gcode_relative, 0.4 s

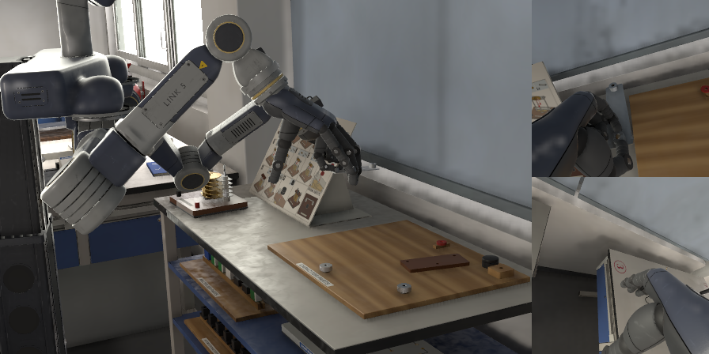R 400 -490 360, 0 0 -100, 97 -26 0, 96, tips 15 -12 123, 21 106 124, 4 106 125, -13 107 122, -28 104 102. L 609 268 172, 15 -27 -95, -87 -49 0, 5, tips 17 -32 106, 18 -60 109, 7 -45 63, -10 -43 56, -22 -42 51. Base. Camera 172 -1647 651, 13 96 -24, 99 -15 -5

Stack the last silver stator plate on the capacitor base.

T1 G91 G1 X0.5 Y-1.8 Z-0.9
T2 G91 G1 X0.4 Y-1.5 Z0.1 A0.0 B0.0 C0.0 S0.0
M100 (base) -26.9 -103.9 9.2
